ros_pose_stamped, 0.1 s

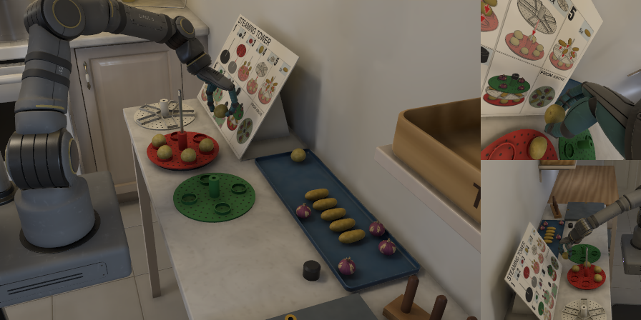R 472 245 125, 0 0 -100, 75 -66 0, 32, tips 13 14 105, 18 59 105, 3 58 105. Base. Camera 145 -779 639, 29 80 -53, 94 -34 1
pose: {position: {x: 0.4721, y: 0.2453, z: 0.1248}, orientation: {x: -0.912, y: -0.411, z: 0.001, w: 0.000}}
gripper: {position: 0.0324}
thumb: {thumb_x: 0.0127, thumb_y: 0.0136, thumb_z: 0.1046}
index: {index_x: 0.0182, index_y: 0.0587, index_z: 0.1054}
middle: {middle_x: 0.0032, middle_y: 0.0584, middle_z: 0.1051}
base: {forward: 0.0000, left: 0.0000, turn_left: 0.000}

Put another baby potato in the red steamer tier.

pose: {position: {x: 0.4378, y: 0.2837, z: 0.0934}, orientation: {x: -0.928, y: -0.373, z: 0.000, w: 0.000}}
gripper: {position: 0.0174}
thumb: {thumb_x: 0.0130, thumb_y: 0.0219, thumb_z: 0.1036}
index: {index_x: 0.0178, index_y: 0.0544, index_z: 0.1045}
middle: {middle_x: 0.0034, middle_y: 0.0557, middle_z: 0.1044}
base: {forward: 0.0000, left: -0.0001, turn_left: 0.000}
